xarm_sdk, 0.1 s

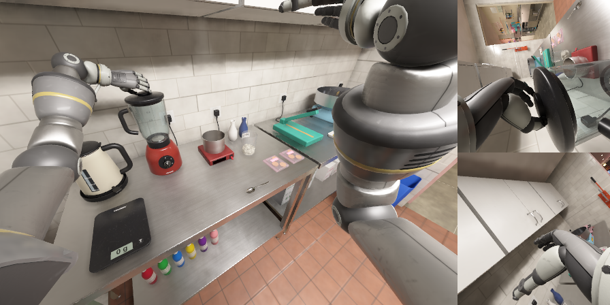R 506 -19 610, 62 78 1, 76 -61 24, 81, tips 13 -10 103, 18 89 104, 3 90 105, -11 90 102, -24 88 86. L 667 508 393, 80 17 -58, -27 96 -9, 37, tips 15 -16 104, 18 -73 105, 3 -57 103, -10 -60 102, -24 -62 92. Camera 134 21 554, 79 19 -59, 24 -97 0
right.set_servo_cartesian([505.7, -18.6, 610.1, 88.3, -75.8, 143.1])
right.set_gripper_position(850)
right.move_thumb(12.5, -10.4, 103.3)
right.move_index(17.8, 89.0, 104.3)
right.move_middle(3.3, 89.6, 105.3)
right.move_ring(-10.5, 89.9, 102.2)
right.move_little(-23.7, 87.8, 85.8)
left.set_servo_cartesian([667.5, 508.4, 393.1, -170.7, 54.3, -156.7])
left.set_gripper_position(390)
left.move_thumb(14.8, -15.7, 104.2)
left.move_index(18.1, -73.4, 105.4)
left.move_middle(3.2, -57.2, 103.4)
left.move_ring(-10.4, -60.2, 101.9)
left.move_little(-23.5, -61.9, 91.7)

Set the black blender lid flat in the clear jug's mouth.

right.set_servo_cartesian([505.6, -18.6, 610.1, 88.3, -75.8, 143.1])
left.set_servo_cartesian([667.6, 508.1, 388.2, -170.6, 54.4, -156.7])
left.set_gripper_position(229)
left.move_thumb(16.9, -41.9, 96.4)
left.move_index(17.6, -47.3, 101.4)
left.move_middle(3.2, -57.6, 103.4)
left.move_ring(-10.5, -60.7, 101.9)
left.move_little(-23.5, -62.2, 91.7)
